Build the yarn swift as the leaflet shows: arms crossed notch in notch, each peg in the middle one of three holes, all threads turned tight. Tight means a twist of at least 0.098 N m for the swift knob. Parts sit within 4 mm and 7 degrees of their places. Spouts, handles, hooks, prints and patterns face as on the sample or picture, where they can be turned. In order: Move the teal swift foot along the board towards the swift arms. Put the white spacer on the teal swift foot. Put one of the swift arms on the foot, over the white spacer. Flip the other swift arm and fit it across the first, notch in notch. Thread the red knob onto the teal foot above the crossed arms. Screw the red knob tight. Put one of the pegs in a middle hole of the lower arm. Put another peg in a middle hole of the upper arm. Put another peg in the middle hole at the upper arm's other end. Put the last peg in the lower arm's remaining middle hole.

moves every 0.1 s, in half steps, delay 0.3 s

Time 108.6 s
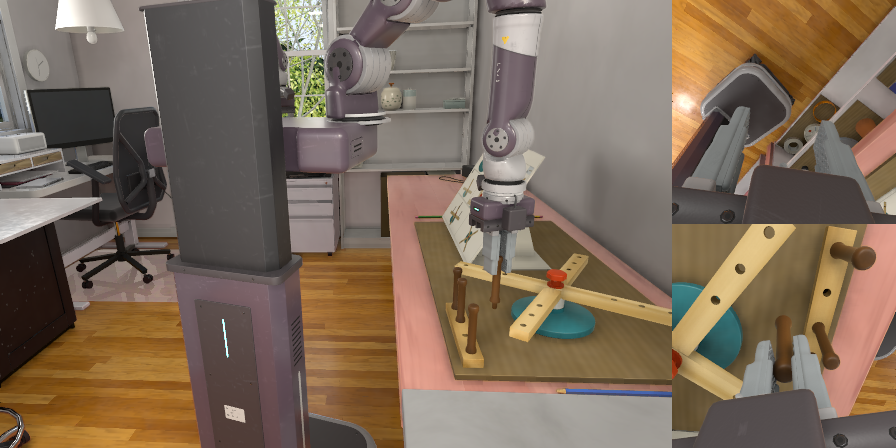C519 R569586432501600499403500476017e563458441 L453545605500600500594500534056e438437561

R583482566502510499500
R586490566502510499500
R588496562502510499500
R588498559502510499500
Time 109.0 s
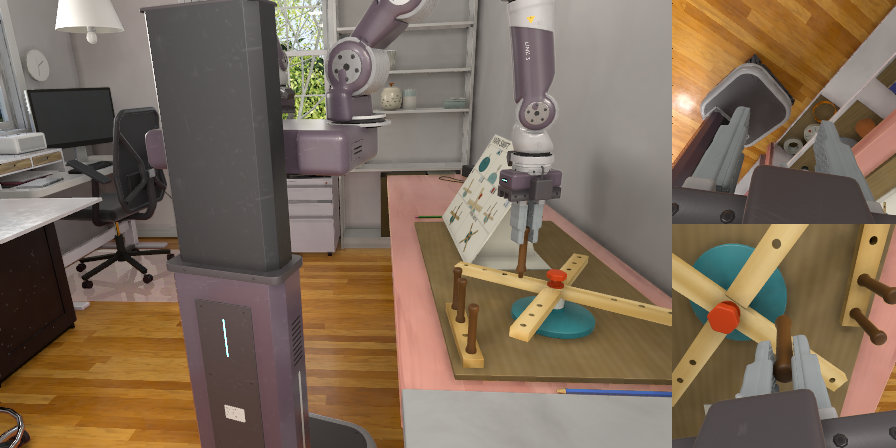C519 R588577448500600499401500485017e569452457 L453545605500600500594500534056e438437561

R590498554502510496500
R590498547502510496500
R576500537501510497500
R552500526
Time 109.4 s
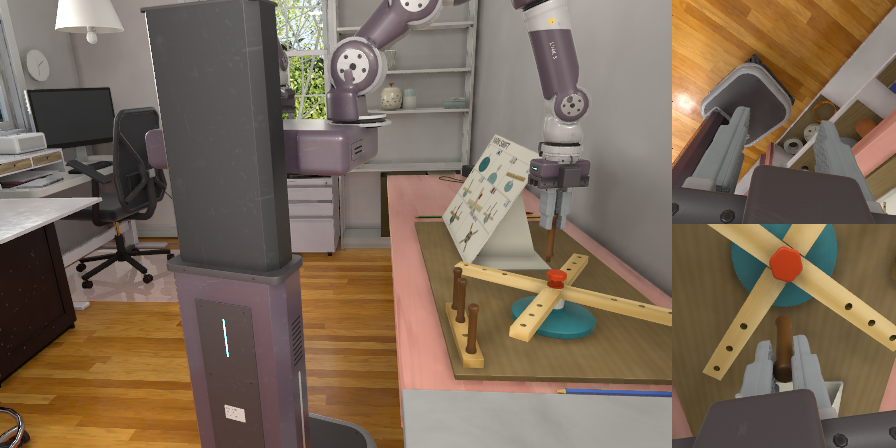C519 R605575460500600499400500491017e576456469 L453545605500600500594500534056e438437561

R529498512
R511498502502502499500
hold
hold
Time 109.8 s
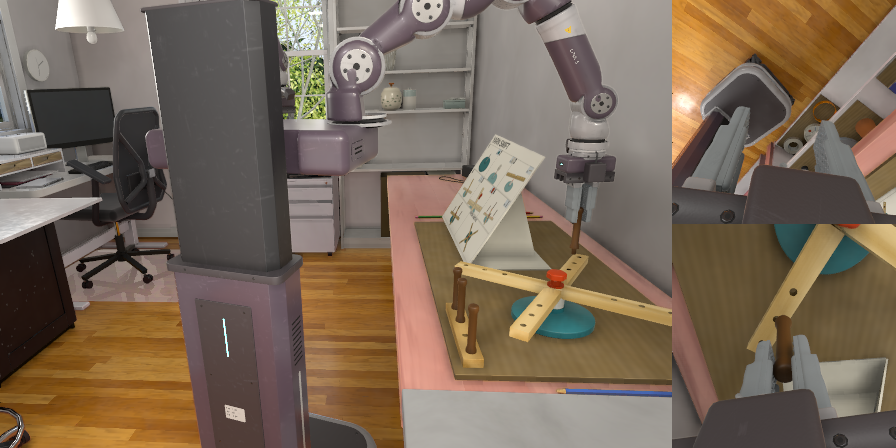C519 R623576470501600500400501498017e581462475 L454545605500600500594500534056e438437561

hold
hold
R498502501
R498506504
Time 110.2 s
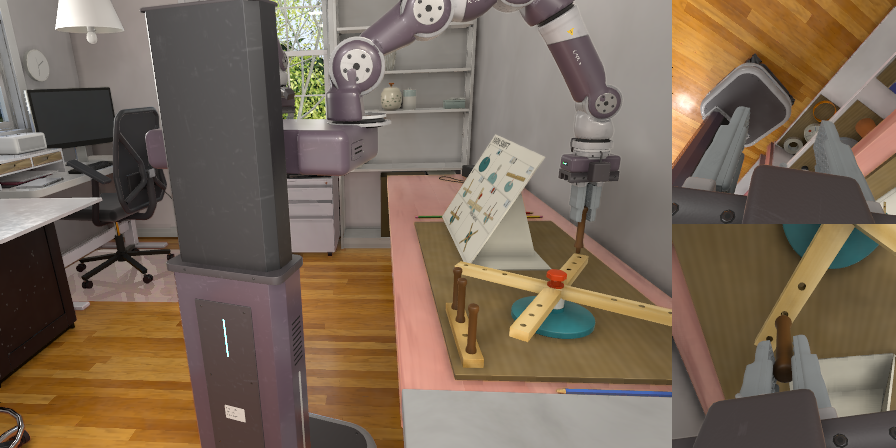C519 R625576471501600500400501499017e581463475 L453545605500600500594500534056e438437561

R498512504498498501500
R496518505
R497520507
R498518504
R498516501500500500500
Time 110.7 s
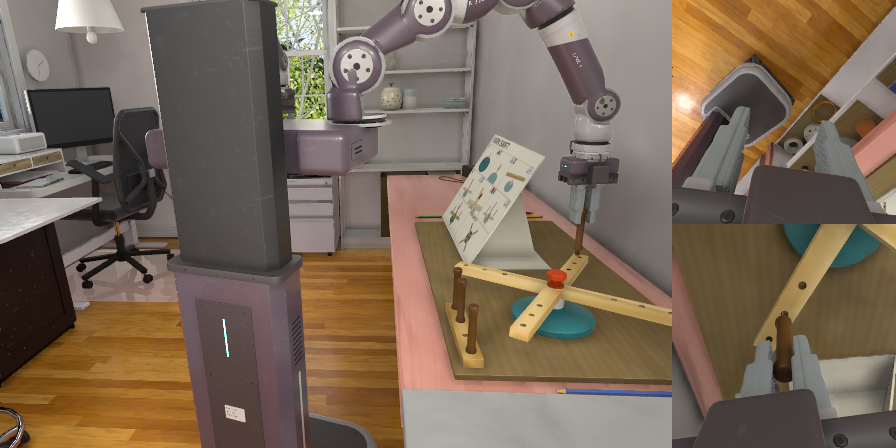C519 R625577472500600500400500498017e582464476 L453545605500600500594500534056e438437561

R498516501498500501500
R498520501497500502500
R498522501497500502500
R500522500
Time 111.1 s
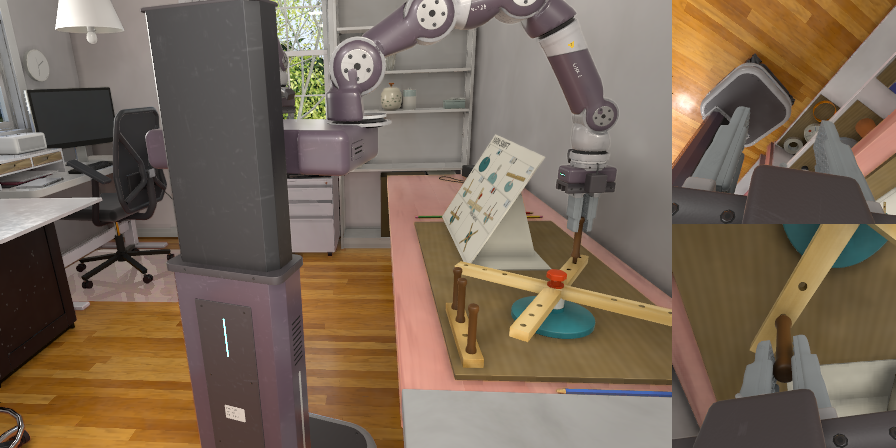C519 R625582473500600500400500498017e583468477 L453545605500600500594500534056e438437561

R497524499498500501500
R497518499
R496516498
R495512496
